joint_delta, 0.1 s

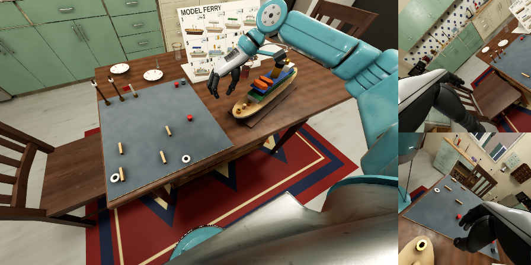R joints 89 64 -63 98 111 -76 -45, 524 -276 124, -2 0 -100, 24 97 0, 27, tips 15 26 124, 24 68 126, 7 68 125. L joints 143 73 -66 108 97 -113 36, 417 380 400, 0 0 -100, -100 0 0, 96, tips 15 12 123, 21 -106 124, 4 -106 125. Torso joints 160. Base. Head -26 54. Camera 202 -32 440, 52 -25 -81, -43 -90 0

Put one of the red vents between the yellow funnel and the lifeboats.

R509483447566412609665501t500500500i500500500m500500500 L502498501498500498500500 T499 B500500500 E501500
